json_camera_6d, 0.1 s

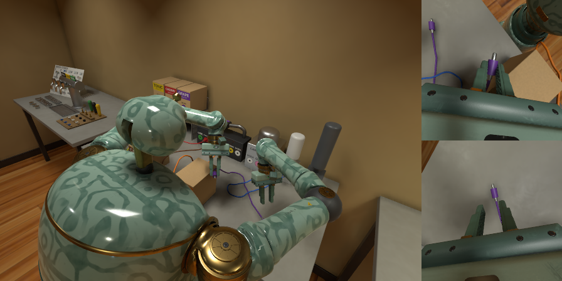R 225 238 834, 6 98 19, -97 10 -23, 27. L 16 133 851, -3 100 2, -100 -3 -5, 16. Base. Camera 732, 4 -86 -51
{"right": {"position": [0.225, 0.238, 0.834], "rotation": [0.242, 0.173, -0.955, -0.969, 0.101, -0.227], "gripper": 0.027}, "left": {"position": [0.016, 0.133, 0.851], "rotation": [0.046, 0.017, -0.999, -0.999, -0.025, -0.046], "gripper": 0.016}, "base": [0.000, 0.000, 0.000]}

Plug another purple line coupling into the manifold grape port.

{"right": {"position": [0.224, 0.242, 0.836], "rotation": [0.241, 0.149, -0.959, -0.969, 0.101, -0.227], "gripper": 0.027}, "left": {"position": [0.016, 0.133, 0.852], "rotation": [0.046, 0.016, -0.999, -0.999, -0.025, -0.047], "gripper": 0.000}, "base": [0.000, 0.000, 0.000]}
